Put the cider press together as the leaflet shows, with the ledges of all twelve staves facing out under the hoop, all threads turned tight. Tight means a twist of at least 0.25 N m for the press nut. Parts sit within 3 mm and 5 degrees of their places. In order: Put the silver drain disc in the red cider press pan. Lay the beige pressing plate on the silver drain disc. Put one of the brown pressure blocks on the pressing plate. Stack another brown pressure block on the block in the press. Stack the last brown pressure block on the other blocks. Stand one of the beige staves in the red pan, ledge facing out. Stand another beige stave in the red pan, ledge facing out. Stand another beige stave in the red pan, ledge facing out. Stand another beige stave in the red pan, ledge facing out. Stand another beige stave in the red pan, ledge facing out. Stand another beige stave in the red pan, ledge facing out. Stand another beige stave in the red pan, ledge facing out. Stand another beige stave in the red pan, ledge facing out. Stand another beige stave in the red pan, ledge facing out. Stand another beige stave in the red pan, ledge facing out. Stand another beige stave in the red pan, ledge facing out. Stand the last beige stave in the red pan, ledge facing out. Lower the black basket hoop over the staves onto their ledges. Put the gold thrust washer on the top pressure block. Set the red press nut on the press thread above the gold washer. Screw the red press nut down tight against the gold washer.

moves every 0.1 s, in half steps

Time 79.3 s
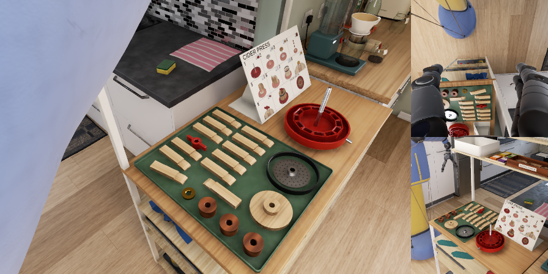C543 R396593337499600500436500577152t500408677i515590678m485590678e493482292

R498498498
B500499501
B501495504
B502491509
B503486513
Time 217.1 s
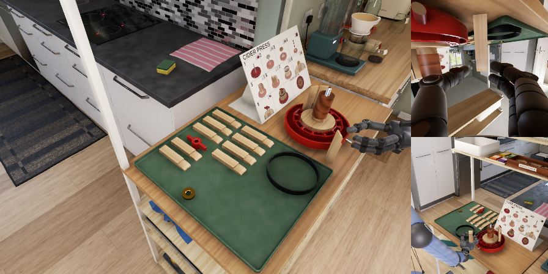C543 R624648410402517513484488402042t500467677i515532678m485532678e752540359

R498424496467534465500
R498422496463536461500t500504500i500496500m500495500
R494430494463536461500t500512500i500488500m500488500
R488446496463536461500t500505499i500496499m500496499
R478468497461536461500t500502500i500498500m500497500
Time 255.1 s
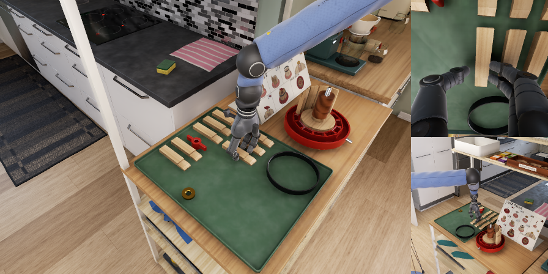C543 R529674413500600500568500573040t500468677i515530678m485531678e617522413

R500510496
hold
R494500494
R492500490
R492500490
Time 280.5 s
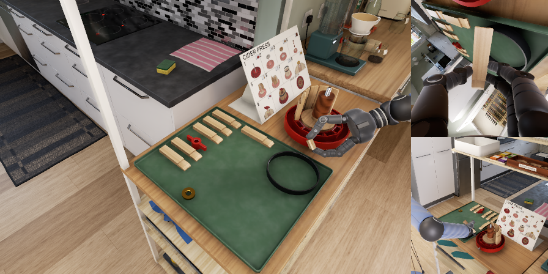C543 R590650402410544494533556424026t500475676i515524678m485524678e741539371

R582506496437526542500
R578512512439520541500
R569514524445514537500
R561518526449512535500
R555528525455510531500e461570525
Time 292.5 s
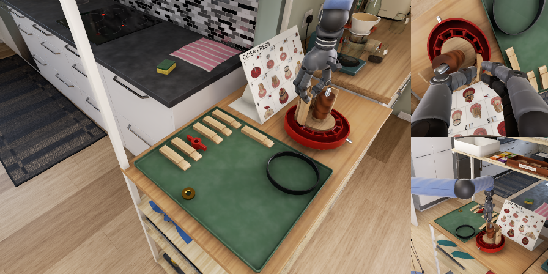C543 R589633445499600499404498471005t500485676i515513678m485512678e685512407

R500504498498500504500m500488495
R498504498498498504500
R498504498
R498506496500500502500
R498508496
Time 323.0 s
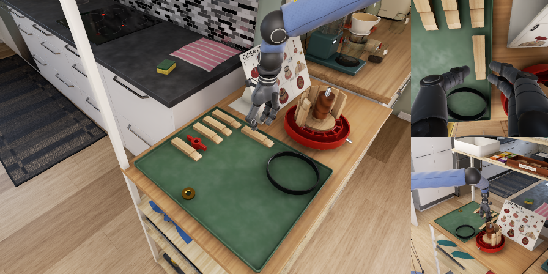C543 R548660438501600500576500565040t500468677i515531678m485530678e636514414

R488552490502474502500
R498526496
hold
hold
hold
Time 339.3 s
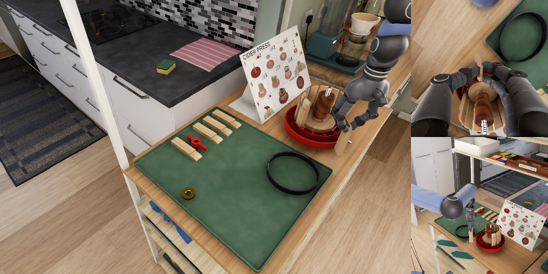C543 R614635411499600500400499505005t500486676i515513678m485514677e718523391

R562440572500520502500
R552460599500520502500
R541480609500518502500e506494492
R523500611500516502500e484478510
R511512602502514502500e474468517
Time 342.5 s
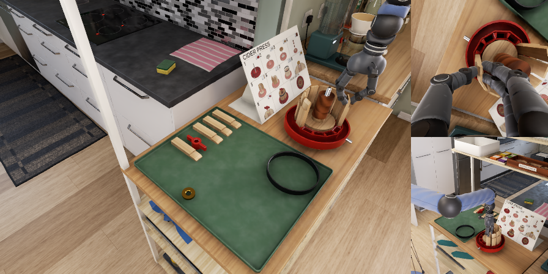C543 R627639446495600499404495527005t500486676i515513677m485514677e718519391

R498506498
R498506496
R498508496
R500508496
R500508498
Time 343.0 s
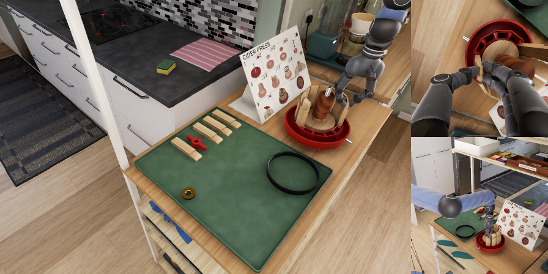C543 R627641446495600500404495527005t500486676i515513677m485514677e718520391

R500504496
R500496496
hold
hold
hold
hold
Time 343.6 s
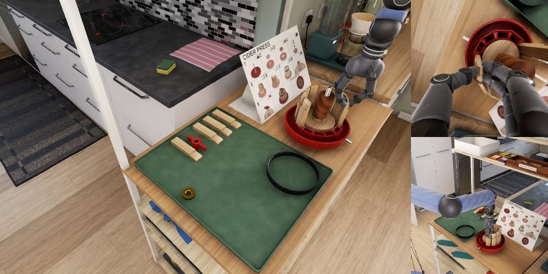C543 R627641446495600500404495527005t500486676i515513677m485514677e718521391

hold
Rt500508496i500492497m500493497
Rt500502499i500498499m500498499
Rt500499500i500501500m500501500
Rt500498500i500502500m500502500
Rm500502500
Ri500501500
R498492496
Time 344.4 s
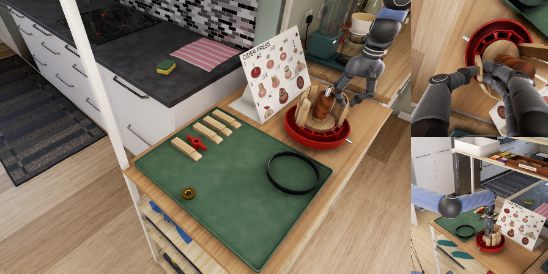C543 R627641446495600500404495527010t500483676i515515677m485517677e718521391

R498472496m500499500
R498450496500496500500t500494500i500506500m500504500
R490426488502478500500t500487500i500513500m500512500
R481416478502456500500t500488501
R467426469502432500500m500508501e492472504
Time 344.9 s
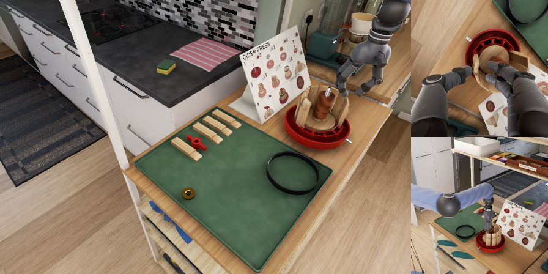C543 R625626444494600500400494506032t500472676i515526677m485527677e720517390

R457446465504412498500e480474512
R447462463504404498500i500502501e470474517
R441470467504404498500
R433480474502404498500
R425494478502402498500
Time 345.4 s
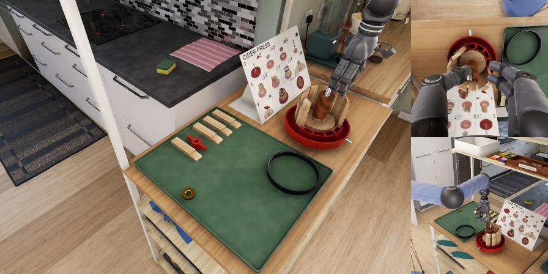C543 R610619436496600499431497428036t500470677i515529678m485529678e712511394

R410508486504402498500e423484540
R398518491504402500500e407486544
R386528499502404500500e397490545
R382536503502404500500e389496543
R380538505504404500500
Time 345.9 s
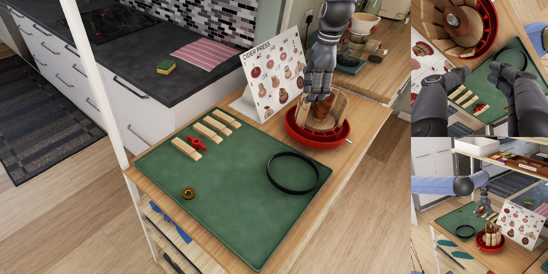C543 R585625436497600499503499400036t500470677i515529678m485529678e686507406

R382540505504404500500
R382542505504404500500e377504529
R382542507502406502500e375504523
R380542507502408502500
R380544507502408500500
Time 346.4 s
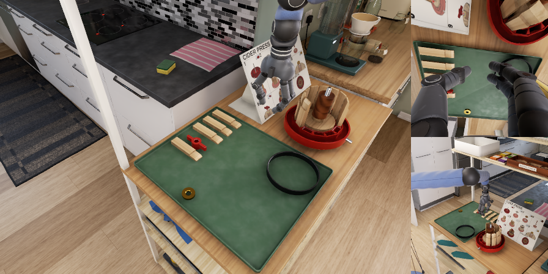C543 R554637438499600499578500437036t500470677i515529678m485529678e652507413

R382544509504410500500
R380544509504410502500e362510497
R382544509502410502500
R382542509502408502500
R382544511502408502500
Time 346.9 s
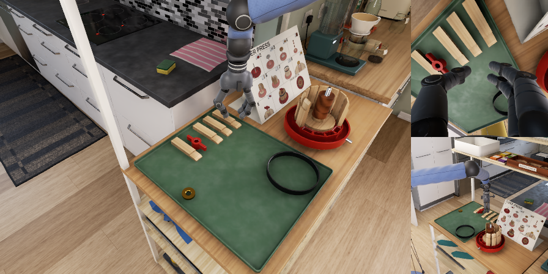C543 R520651441500600499597501523036t500470677i515529678m485529678e615510411

R384546511504412500500
R392548509504418500500e375558467
R410550506502430502500e407580472
R448552503502458502500e444578483
R482546502502482502500
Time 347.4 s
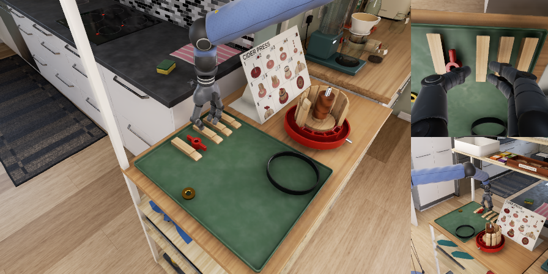C543 R498664443500600499569500573036t500470677i515529678m485529678e587523404

R500524502
hold
R500496498
hold
hold
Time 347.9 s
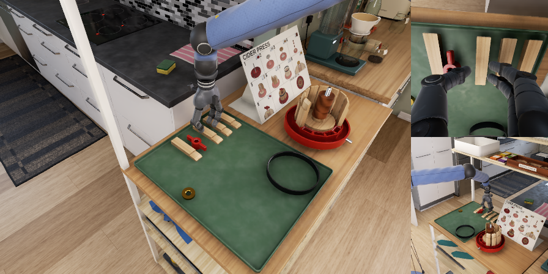C543 R498667443500600500568500573036t500470677i515529678m485529678e586526404

hold
R502498498
hold
hold
hold
R500506496
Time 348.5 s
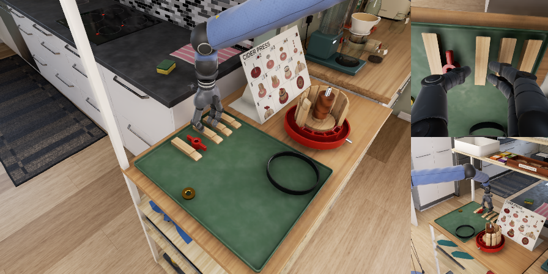C543 R498667443500600500568500573036t500470677i515529678m485529678e586526404

R500516496502500498500
R500528496
R498532496
R500528496
R500520496
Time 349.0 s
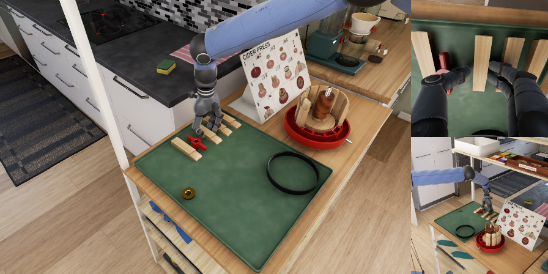C543 R498675443500600500568499573036t500470677i515529678m485529678e584531403

R500508498
hold
R496496492
R492498488
R492498490
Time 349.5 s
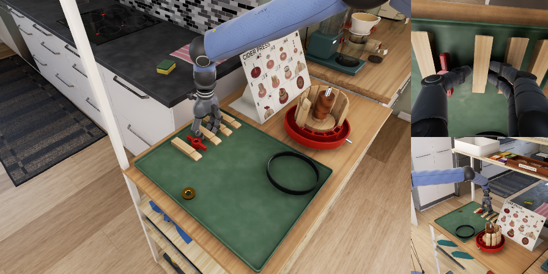C543 R497676442500600501568499573036t500471677i515529678m485529678e583532402

R498496494
R508496492t500499500
R516496488
R520496488
R518496488t500499500
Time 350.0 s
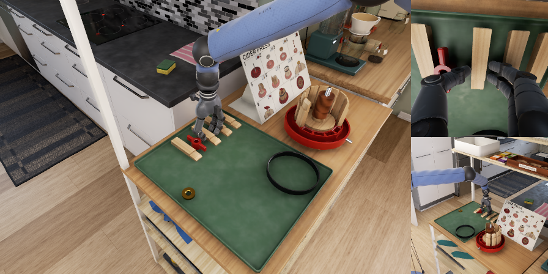C543 R500675441500600501568499573037t500470677i515529678m485529678e586531404

R510496492
hold
hold
R494498502498502500500
R490498508
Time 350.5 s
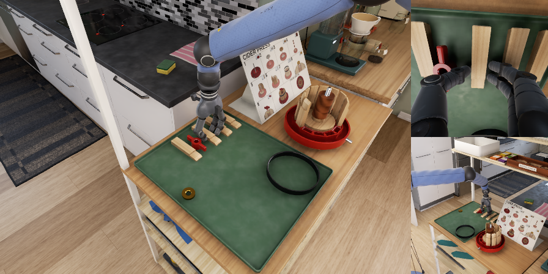C543 R500675441500600500569500572037t500469677i515529678m485529678e587530404

R490498506500502500500
R496498500
R500498496
hold
R500500498
hold
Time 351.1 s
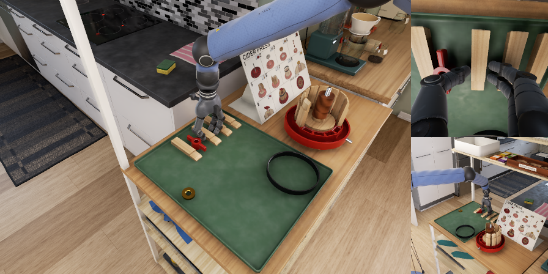C543 R499676442500600500569500572037t500469677i515529678m485529678e586531403

hold
Rt500504500i500495500m500495500
R500500496t500505500i500494500m500494500
Rt500505500m500494500
Rt500505500i500494500m500498500
Rt500504499i500497499m500497499
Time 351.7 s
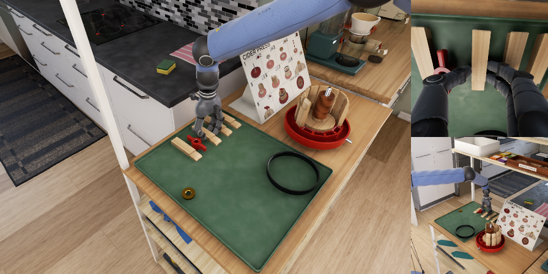C543 R499676441500600500569500572029t500473677i515524679m485524679e586531403

Rt500510496i500493497m500492497
Rt500517493i500488495m500487495
Rt500518493i500487495m500486495
Rt500517494i500487496
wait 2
R502480494500502500500
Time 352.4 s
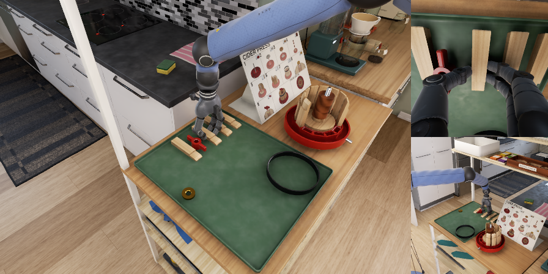C543 R499676441500600500569500572026t500474676i515523678m485523678e586531403

R508460492498506502500
R528450483496516510500e567466528
R551456469494528518500e615474541
R565458462493534524500
R565458462491536526500
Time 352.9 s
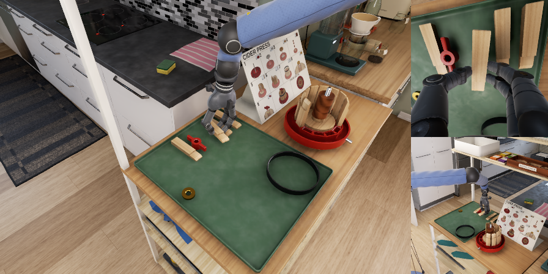C543 R509664435486599498582513556026t500474676i515523678m485523678e609524411

R565470458489536524500
R561470457489536524500
R563470456487538526500
R571472456485538528500
R575474456483538528500e664530486
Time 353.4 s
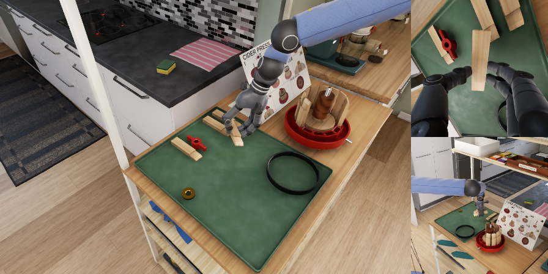C543 R526657425464593496590536524026t500474676i515523678m485523678e650528414

R577476458479538527500e659530476
R579478458477538527500
R581480458475538529500
R583482456473538529500
R587484458471538531500
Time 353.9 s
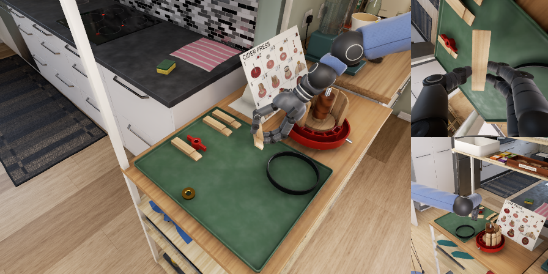C543 R547651415441580495580558483026t500474676i515523678m485523678e692535404

R591484456467538533500
R597484456463538533500e648520414
R603484455457538535500e638512407
R611486453451536539500e630506401
R615490455447536541500
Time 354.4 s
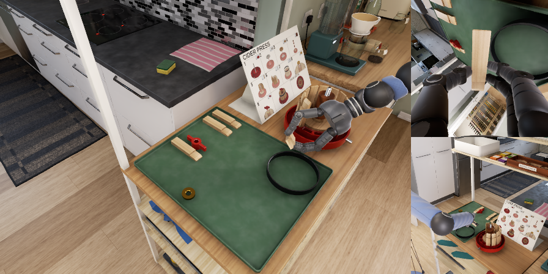C543 R570647405420560494551563442026t500474676i515523678m485523678e729540382

R615494465445534543500
R611504479441528543500
R608516497439524543500
R598526512441520541500
R585532526445514537500
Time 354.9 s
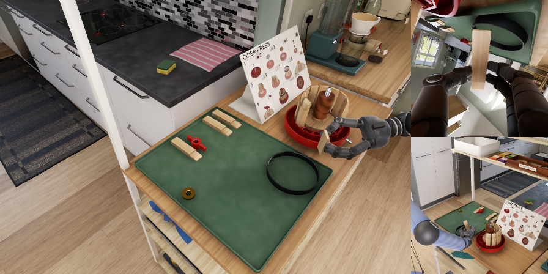C543 R600649402402521495511529405026t500474676i515523678m485523678e745541366

R573536532449510533500
R563544532457508529500
R551552523465506525500e455586523
R530548511478504517500
R510538502
